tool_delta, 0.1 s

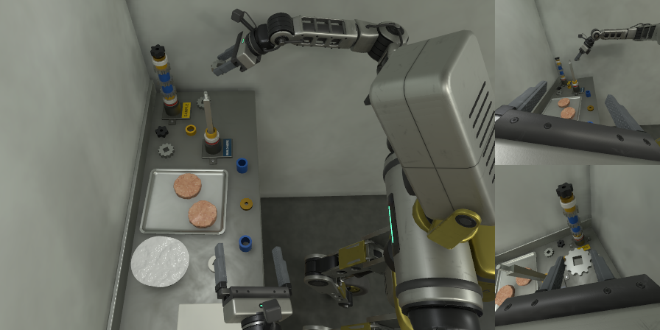R -79 699 798, -76 64 12, 16 0 99, 48. L 1 665 237, -14 7 99, 90 42 10, 110. Base. Camera 930, 0 84 55, 100 0 0

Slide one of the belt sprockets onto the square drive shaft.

R526461482507501494490 L500500500 B500500500
